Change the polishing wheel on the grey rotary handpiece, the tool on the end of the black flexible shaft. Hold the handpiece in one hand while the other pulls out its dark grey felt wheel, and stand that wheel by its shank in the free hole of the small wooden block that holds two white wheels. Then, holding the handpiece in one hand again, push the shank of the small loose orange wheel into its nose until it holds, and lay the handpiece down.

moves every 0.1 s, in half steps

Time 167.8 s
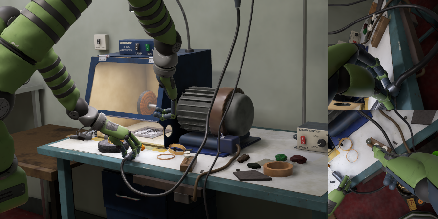C511 R480584664431558542569571516000t573612591i522580622m505584630e465479564 L461639720529584546408512536021t515477647i523441645m506442643e379517669

R498496499
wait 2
L498498499
Lt502489500i499509497m500502499
Lt500499500i500500501m500501500
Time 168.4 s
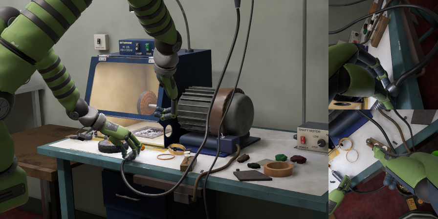C511 R481583664431558542569571516000t573612591i522580622m505584630e465479564 L461639720529584546408512536022t515478647i524440645m507442643e379517670

Lt500501500i500499500m500499500
Lt500501500i499499499m500498500
Lt500502500i500498499m500497500
Lt500502500i500497500m500497500
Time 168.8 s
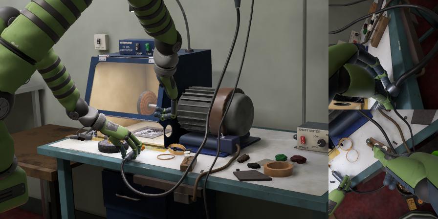C511 R481583664431558542569571516000t573612591i522580622m505584630e465479564 L461639720529584546408512536027t515481647i523438644m507439644e379517669

Lt500509500i500491500m500491500
Lt500513499i500491499m500490500
Lt500510499
Lt500502500
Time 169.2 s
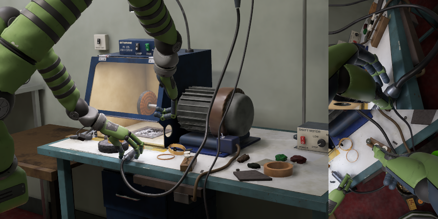C511 R481583664431558542569571516000t573612591i522580622m505584630e465479564 L461639720529584546408512536049t515492646i523429644m507429644e379517669

L495488497t500498500
L492472490
L487454484t500506499i500493500m500493500
L482442480t500512498i500488500m500488500
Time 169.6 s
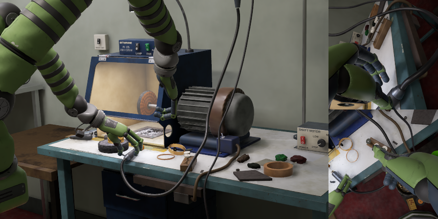C511 R481583664431558542569571516000t573612591i522580622m505584630e465479564 L460635719529584546408512536054t515494646i523424644m507425644e379514669

L469434474e480434476
L451424469t500506499
L435416465
L424412459
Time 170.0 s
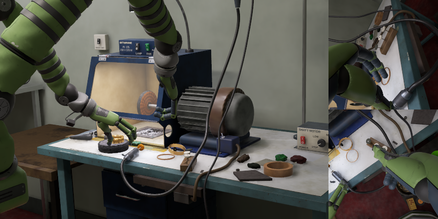C511 R481583664431558542569571516000t573612591i522580622m505584630e465479564 L453623714529584546408512536070t515502645i523416644m507417644e374502665

L419410459
L417410458
L417410458
L419410456
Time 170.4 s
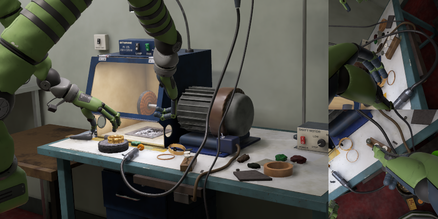C511 R481583664431558542569571516000t573612591i522580622m505584630e465479564 L440609707529584546408512536070t515502645i523416644m507417644e364486660

L432424465e433428471
L455450477
hold
hold
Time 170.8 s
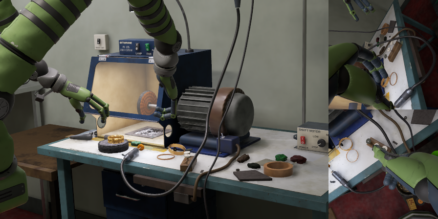C511 R481583664431558542569571516000t573612591i522580622m505584630e465479564 L433601704529584546408512536070t515502645i523416644m507417644e355477656

hold
hold
hold
hold
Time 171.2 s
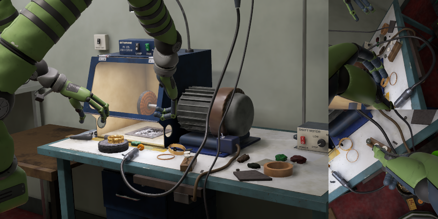C511 R481583664431558542569571516000t573612591i522580622m505584630e465479564 L433601704529584546408512536070t515502645i523416644m507417644e355477656

L497498501
hold
hold
